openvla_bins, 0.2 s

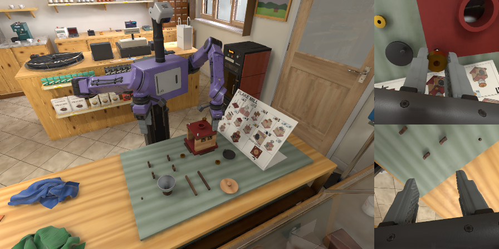R -176 8 822, 1 81 59, -10 59 -80, 54. L 151 10 1066, 1 80 60, -9 -59 80, 26. Base. Camera 816, -1 -81 -59

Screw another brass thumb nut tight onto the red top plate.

128 128 128 128 128 128 145 128 130 129 128 128 128 0 128 128 128
